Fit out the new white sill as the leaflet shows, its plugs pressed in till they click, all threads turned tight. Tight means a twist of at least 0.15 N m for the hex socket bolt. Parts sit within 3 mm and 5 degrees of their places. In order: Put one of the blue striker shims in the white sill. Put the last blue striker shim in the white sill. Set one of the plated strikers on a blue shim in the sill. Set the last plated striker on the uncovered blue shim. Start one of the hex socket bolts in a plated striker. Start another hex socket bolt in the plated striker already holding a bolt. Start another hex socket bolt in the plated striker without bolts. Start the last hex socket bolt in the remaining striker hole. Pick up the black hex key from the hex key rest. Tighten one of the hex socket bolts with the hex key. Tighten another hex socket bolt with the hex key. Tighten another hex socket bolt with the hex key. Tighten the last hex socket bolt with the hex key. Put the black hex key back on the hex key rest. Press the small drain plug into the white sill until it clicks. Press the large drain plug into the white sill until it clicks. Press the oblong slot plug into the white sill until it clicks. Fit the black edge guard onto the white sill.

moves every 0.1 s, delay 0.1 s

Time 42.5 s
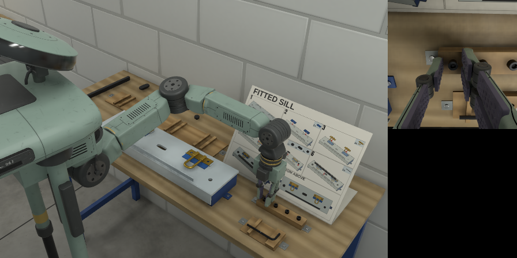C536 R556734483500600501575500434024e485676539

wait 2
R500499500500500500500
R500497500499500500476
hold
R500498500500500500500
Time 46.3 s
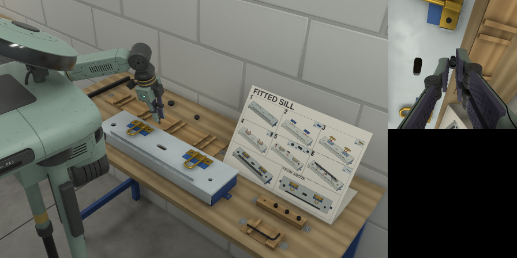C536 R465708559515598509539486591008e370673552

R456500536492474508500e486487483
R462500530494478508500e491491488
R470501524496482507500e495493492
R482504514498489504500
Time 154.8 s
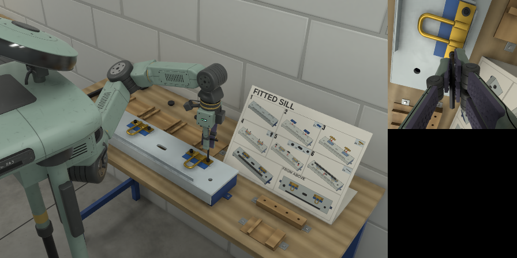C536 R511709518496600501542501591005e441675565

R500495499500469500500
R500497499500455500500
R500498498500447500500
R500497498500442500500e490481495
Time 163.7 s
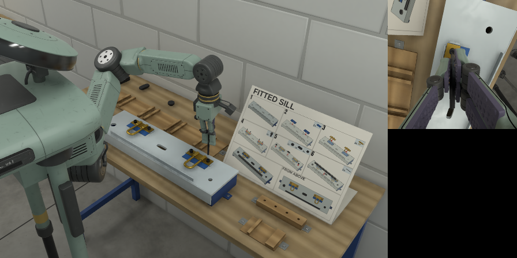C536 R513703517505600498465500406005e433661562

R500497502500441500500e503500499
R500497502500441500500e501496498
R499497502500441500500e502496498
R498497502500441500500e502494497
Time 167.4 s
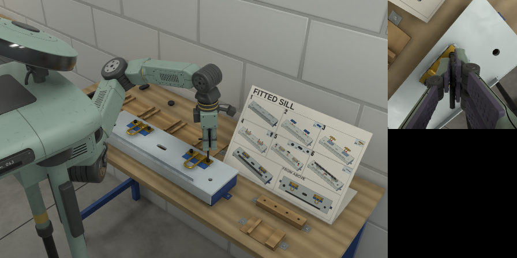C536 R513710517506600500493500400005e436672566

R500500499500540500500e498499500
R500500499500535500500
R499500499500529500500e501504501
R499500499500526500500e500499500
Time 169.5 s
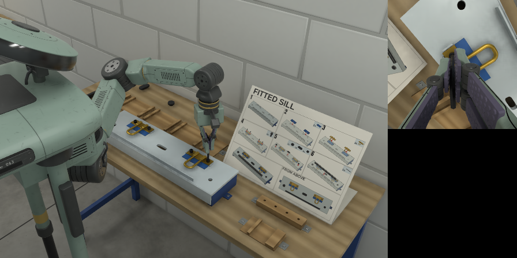C536 R512710517502600495402501479005e436673566

R500500500499494501500
R500500500499487501500
R500500500499489500500
hold
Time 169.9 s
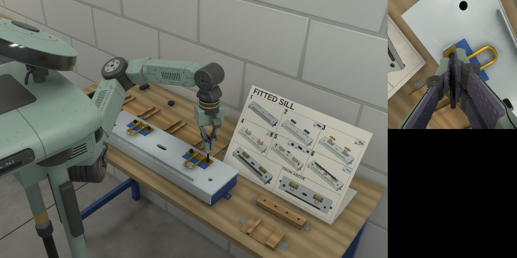C536 R512710517502600494404500471005e436672565

hold
R500490500500498501500
R499481500500495501500
R497480502500485501500
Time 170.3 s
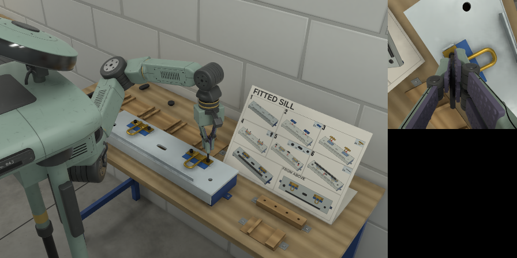C536 R512710517502600494406500467005e436671565

R496488504501473502500
R494493506501458503500
R492495507501446504500e485480494
R491496508501441503500e486488496
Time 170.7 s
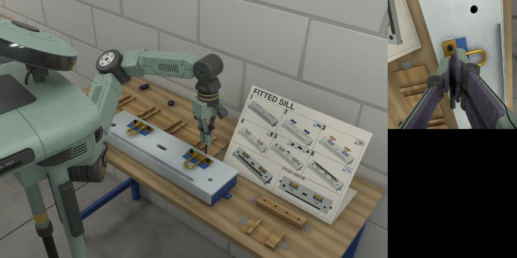C536 R510703518501600496425498434005e432662563

R491497508501439503500e489495499
R492497508501440503500e492499500
R492497508501440503500e490494498
R491497508502439502500e490494498
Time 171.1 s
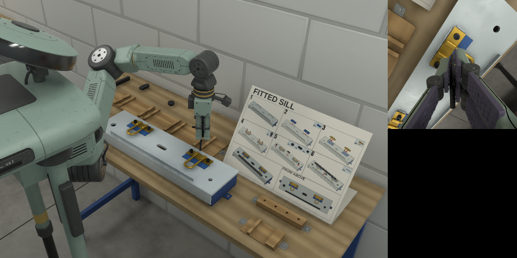C536 R507701521500600498501498400005e427659562

R491496508503439502500e491496499
R491496508503439502500e491495498
R492497508502439502500e491496498
R491496508503438501500e492500500
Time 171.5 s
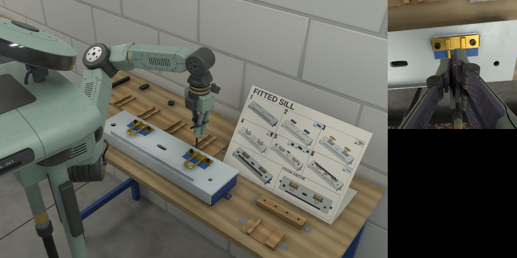C536 R503700525498600500576501436005e423657561

R491496507503438501500e493502501
R491496507504439500500e490494497
R492497508504441500500e490493497
R492497507503448500500e490491495
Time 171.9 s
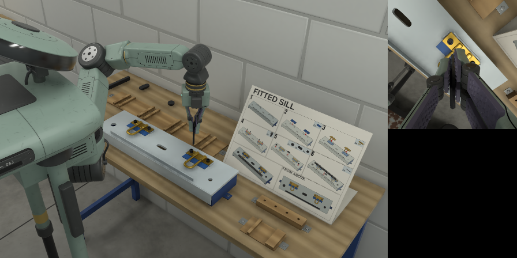C536 R499698528497600502598503519005e420656560

R494499506502458500500e489487492
R496503503502472500500e491489493
R498506501501486500500
hold
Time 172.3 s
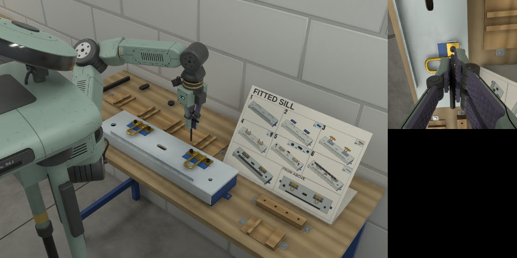C536 R497698530495600504570501572005e416652558

R500502500500499500500
R500500500
hold
R500501500
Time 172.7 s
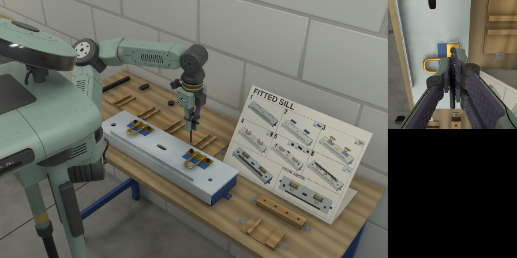C536 R497699530495600504566500575005e415652558

R500507500500501500500
R501514500500502500500
R501518500500502499500
R501518500
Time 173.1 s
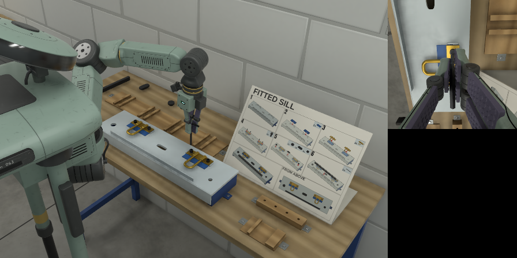C536 R497703530495600504568500574005e415653558

R500514500500501500500
R500511500
R500506500
hold
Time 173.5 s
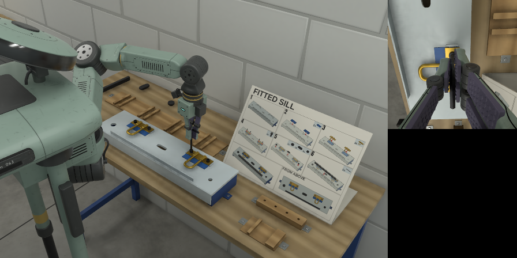C536 R497709530496600504569500573005e415655560

hold
R501500500500515500500
R501500500500532500500e505517509
R502500501500547500500
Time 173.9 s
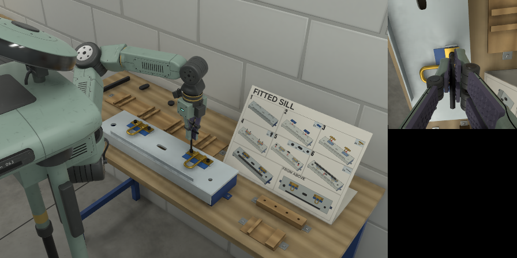C536 R497709530496600505578500562005e416656560

R502500501500555500500
R502500500500559499500e505532513
R502500500500559499500e500519507
R502500500500559500500e498511504
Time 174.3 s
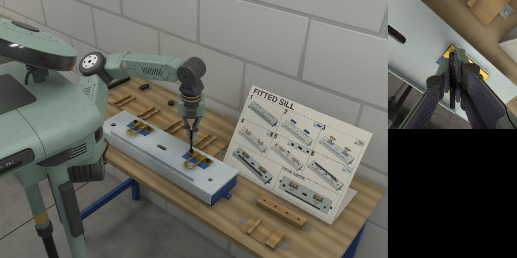C536 R498709531501600507599500489005e418667565

R502500499500560500500e495504501
R502500499500561500500e495503501
R501500499500560500500e496506502
R501500498500560499500e495506502
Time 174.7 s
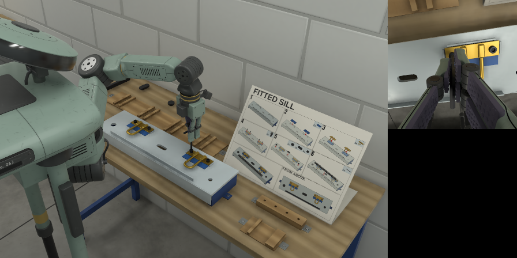C536 R499709530505600503556500417005e417670566

R500500498500560499500e498508502
R500500498500560500500e499503501
R500500498500560500500e499500500
R499500498500561500500e500500500
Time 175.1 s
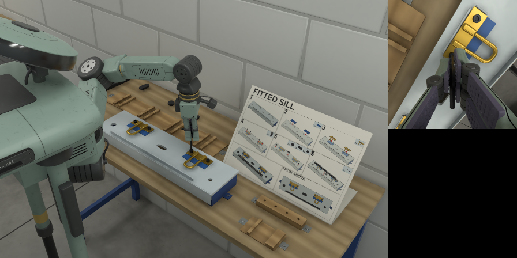C536 R499709529506600498475500403005e416673567

R499500498501561500500e501499500
R499500499501560500500e503499500
R498500499500560500500e504502501
R498500500500560500500e504497499
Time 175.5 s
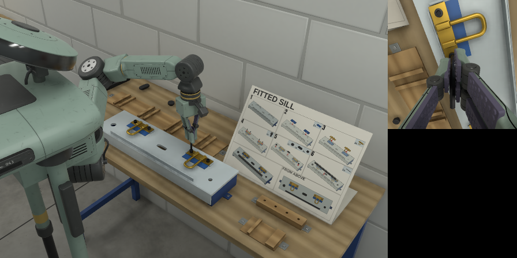C536 R498709529503600495410500456005e417672567

R498500500500561500500e502493498
R498500501500561500500e504496499
R498500501501561500500e505496499
R499500501501559500500e503492498
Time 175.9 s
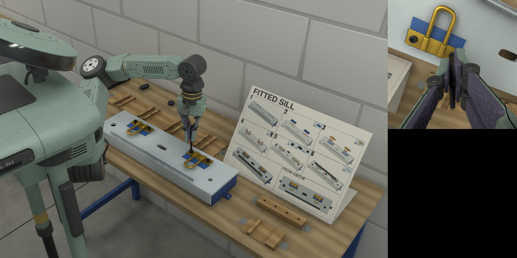C536 R497709529498600494409500541005e418671567

R499500502500560500500e503493498
R499500502500561500500e503496499
R499500502500559499500e506507502
R500500502501553499500e506509503
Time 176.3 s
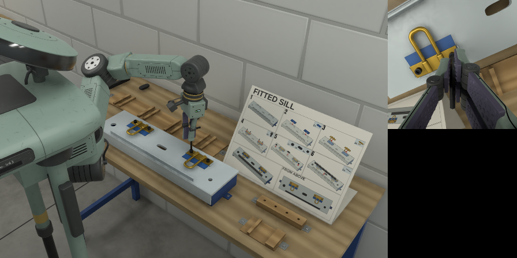C536 R497709529494600498471500596005e420669566

R501500502500544500500e503500500
R501500501500531500500
R500500500500518500500
R500496500501509499500
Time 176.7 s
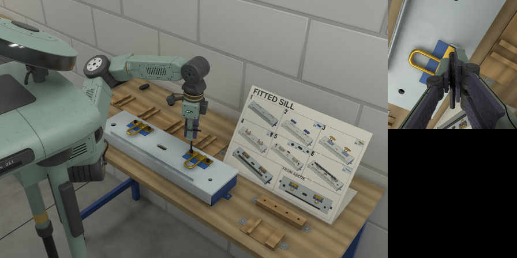C536 R497709530494600501526500597005e421671567

R500492500500500500500
R500492500500485500500
R500496499500469500500e492482494
R500498498500455500500e490481493
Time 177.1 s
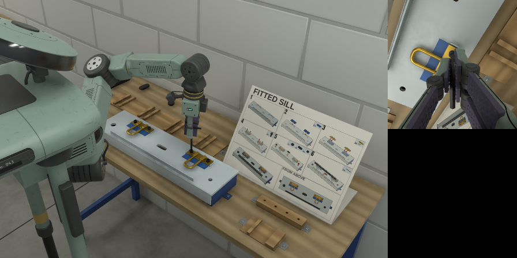C536 R497707530494600502522500597005e422669566

R500497498500447499500
R501497498500443499500
R501497499499442500500e491489495
R501497499499441500500e494499499
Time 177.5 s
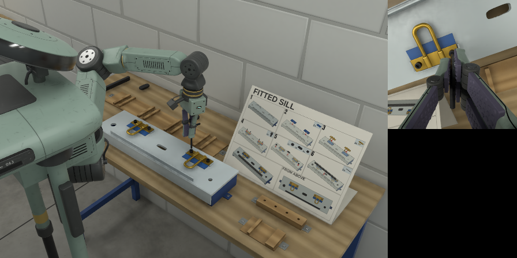C536 R497706529495600497444500583005e417661563

R501497499499440500500e494501500
R502497499500441500500e495501500
R502496499500441500500e496503501
R502497500500441500500e497505502
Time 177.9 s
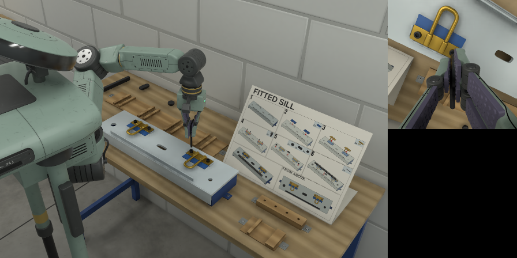C536 R498704529500600494401500513005e415660562

R502497501500442500500e496501500
R502497501500441500500e497500500
R501497501500441500500e496500500
R501497501499442500500e499501500
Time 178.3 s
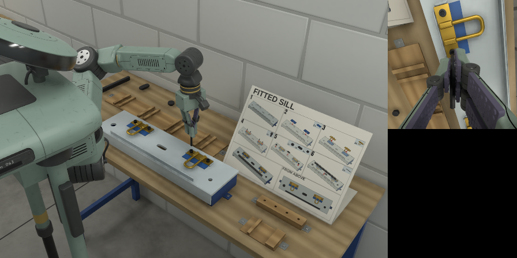C536 R499703529504600496424501435005e413661563

R501498502499441500500e499497498
R501497502500441500500e501497499
R500497502500441500500e502497499
R500497502500442500500e502494497
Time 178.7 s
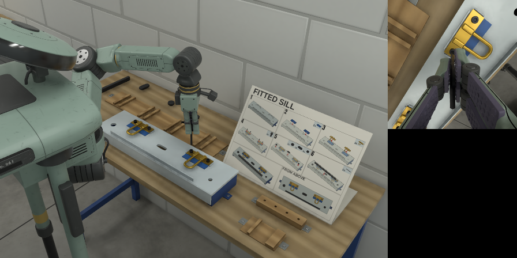C536 R499702530507600500498500400005e412660562

R499497502500440501500e503494497
R499497501500441501500e505496499
R499497501500441500500e505495498
R499497501500441500500e503493497
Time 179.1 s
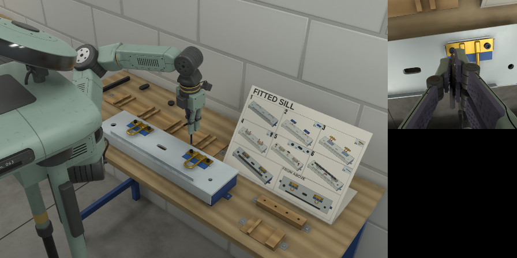C536 R499701530504600505573500432005e414659561

R498497501500442500500e504495498
R498497501500447500500e506501501
R498498500500457500500
R499499500500470500500e500493496
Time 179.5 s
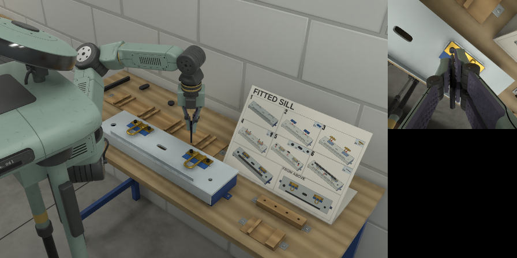C536 R498700531500600506600500503005e416657561

R499499500500482500500e502499500
R500500500500492500500
R500500500500497500500
hold
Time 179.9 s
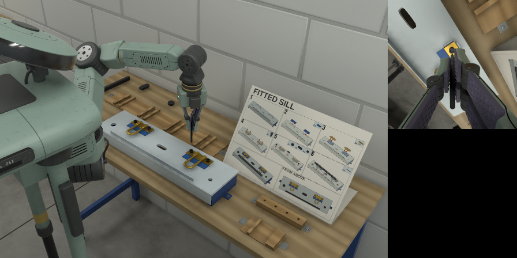C536 R498700531499600506596500526005e416656560

hold
R500508500
R500516500
R500520500
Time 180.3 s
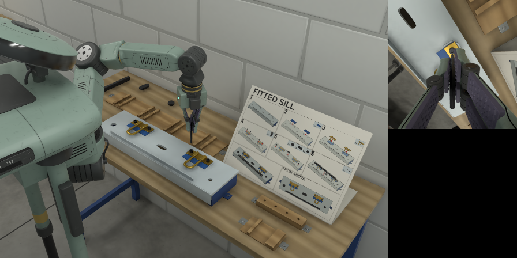C536 R497701531498600506596500526005e416656560

R500518500500501500500
R499514500e500510504
R500511500e500508504
hold
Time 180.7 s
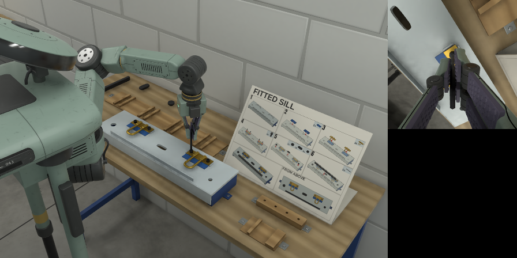C536 R497708531499600506597500526005e416659562

hold
hold
R500495500
R500484500
R500477500
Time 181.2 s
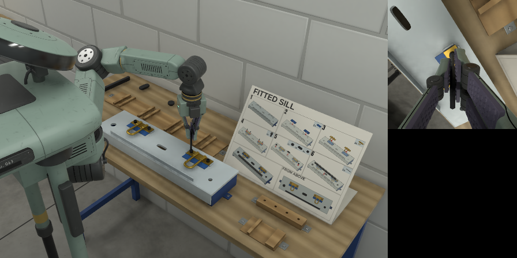C536 R497708531498600506597500526005e416659562

R500479500
R500488500
R501496500
hold
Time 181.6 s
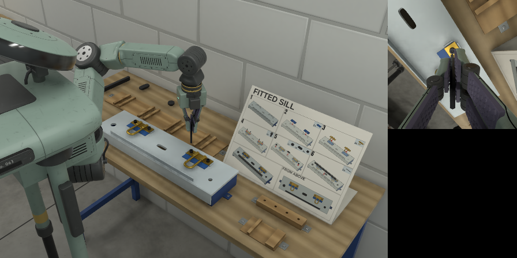C536 R497700531499600506597500526005e416656560

hold
R499507500
R500515500
R500519500
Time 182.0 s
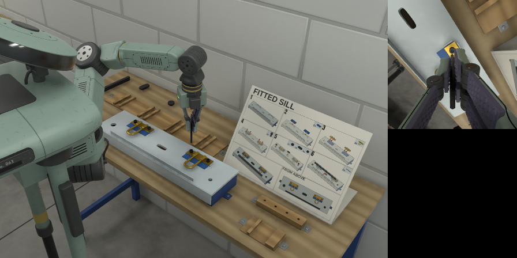C536 R497701531498600506597500526005e416656561

R500517500
R500514500
R500511500
R500506500
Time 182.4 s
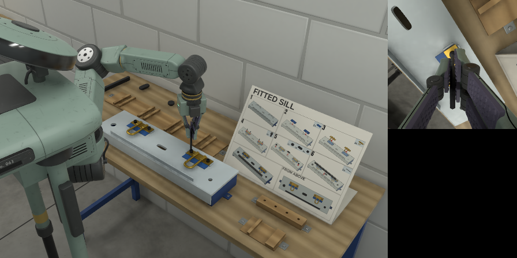C536 R497708531498600506597500526005e416659562

hold
hold
R500500500500515500500e502512505
R501500500500532500500
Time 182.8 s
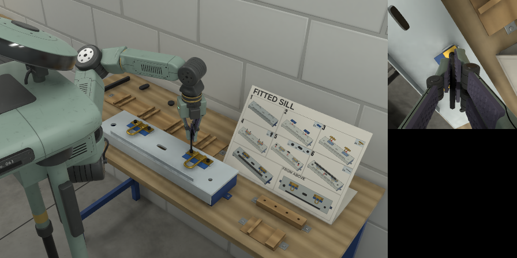C536 R498709531499600506597500526005e416659562

R502500499500546500500
R502500499500554500500
R502500499500557500500e500516506
R502500499500559500500e497509503
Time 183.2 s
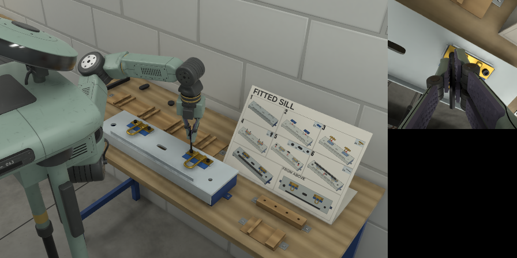C536 R498709531502600507597500478005e418668566

R501500498500559500500e495506502
R501500498500559500500e495504501
R501500498499558500500e497506502
R500500497499558500500e497503501
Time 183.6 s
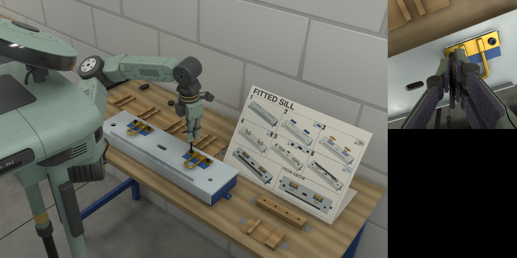C536 R499709530506600503539500408005e416671567

R500500497500558500500e500506502
R499500497500559500500e500504501
R499501498499558500500e499498499
R499501498499559500500e500499500
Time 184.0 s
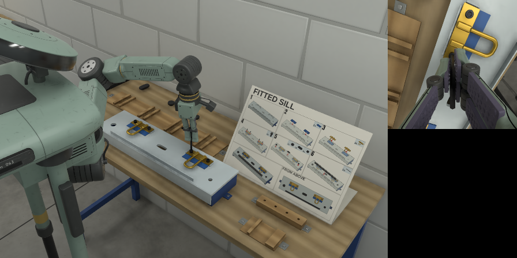C536 R499709529506600498457501410005e416673567

R498500498499559500500e503500500
R498500498500559500500e503496499
R498500499500560500500e503494498
R498501499499560500500e505498500
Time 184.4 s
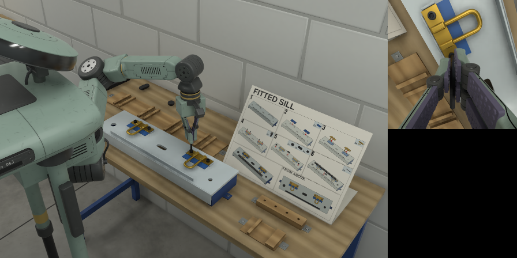C536 R498709529503600494408500461005e416672567

R498501500499559500500e507498499
R498501501500559500500e506497499
R498501501500559500500e505496499
R499501501500558500500e504493498
